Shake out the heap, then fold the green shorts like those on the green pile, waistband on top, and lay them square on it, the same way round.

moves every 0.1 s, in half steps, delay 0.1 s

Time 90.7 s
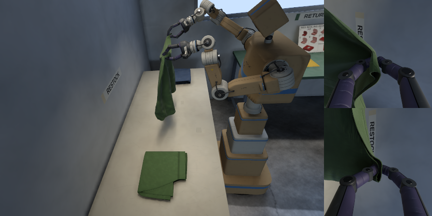C539 R501598569410540482458409506000t500494647i500509647e596590619 L492598489406524524473404489000t500504647i500488647e565647461

hold
hold
hold
hold
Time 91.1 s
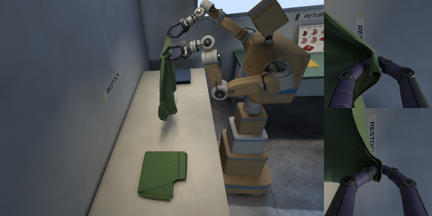C539 R501598569410540482458409506000t500494647i500509647e596590619 L492598489406524524473404489000t500504647i500488647e565647461

hold
hold
hold
hold
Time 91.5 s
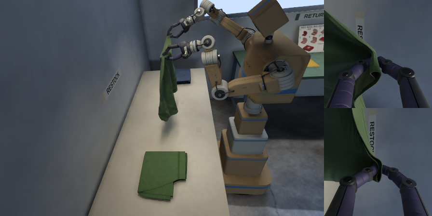C539 R501598569410540482458409506000t500494647i500509647e596590619 L492598489406524524473404489000t500504647i500488647e565647461

hold
hold
hold
hold
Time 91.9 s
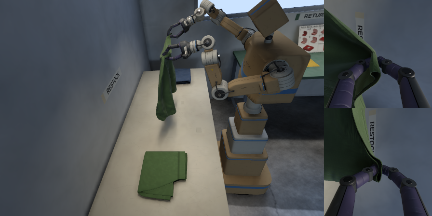C539 R501598569410540482458409506000t500494647i500509647e596590619 L492598489406524524473404489000t500504647i500488647e565647461

hold
hold
hold
hold
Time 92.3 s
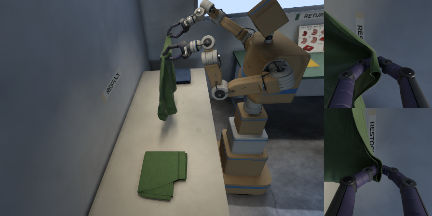C539 R501598569410540482458409506000t500494647i500509647e596590619 L492598489406524524473404489000t500504647i500488647e565647461

hold
hold
hold
hold
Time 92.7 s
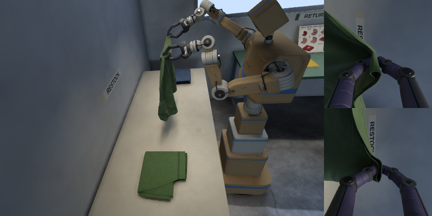C539 R501598569410540482458409506000t500494647i500509647e596590619 L492598489406524524473404489000t500504647i500488647e565647461

hold
hold
hold
hold
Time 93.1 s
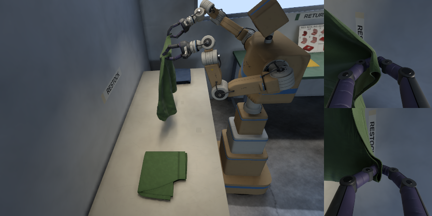C539 R501598569410540482458409506000t500494647i500509647e596590619 L492598489406524524473404489000t500504647i500488647e565647461

hold
hold
hold
hold
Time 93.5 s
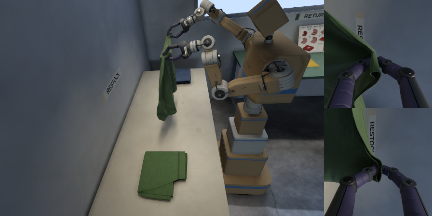C539 R501598569410540482458409506000t500494647i500509647e596590619 L492598489406524524473404489000t500504647i500488647e565647461

hold
hold
hold
hold
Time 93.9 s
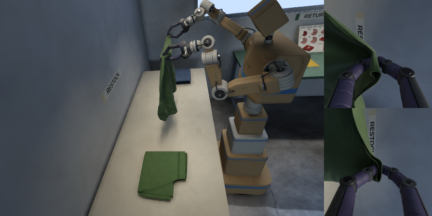C539 R501598569410540482458409506000t500494647i500509647e596590619 L492598489406524524473404489000t500504647i500488647e565647461

hold
hold
hold
hold
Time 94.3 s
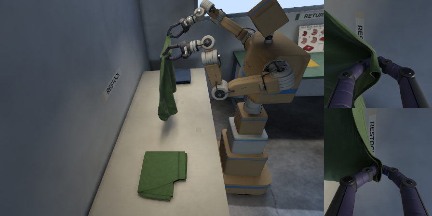C539 R501598569410540482458409506000t500494647i500509647e596590619 L492598489406524524473404489000t500504647i500488647e565647461

hold
hold
hold
hold
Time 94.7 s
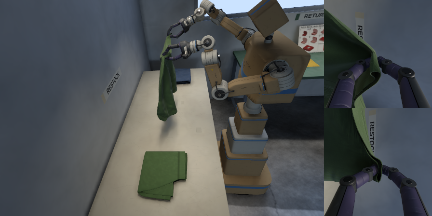C539 R501598569410540482458409506000t500494647i500509647e596590619 L492598489406524524473404489000t500504647i500488647e565647461

hold
hold
hold
hold
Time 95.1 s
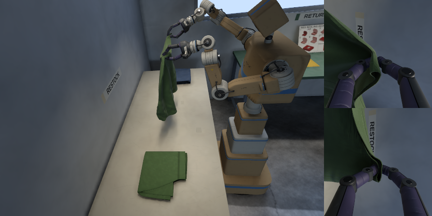C539 R501598569410540482458409506000t500494647i500509647e596590619 L492598489406524524473404489000t500504647i500488647e565647461

hold
hold
hold
hold
hold
